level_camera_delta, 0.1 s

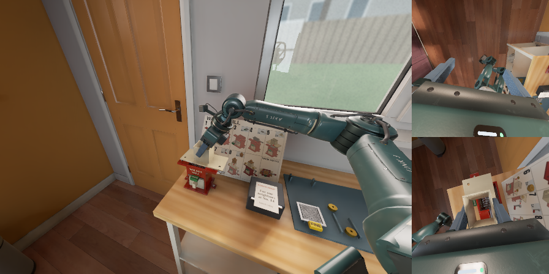R -11 293 438, -45 87 20, 41 0 91, 51. L -523 73 -38, 0 100 0, 63 0 78, 110. Base. Head -21 29. Camera 499, 0 48 88, 100 0 0

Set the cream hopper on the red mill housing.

R492501502500498501495 L500500500
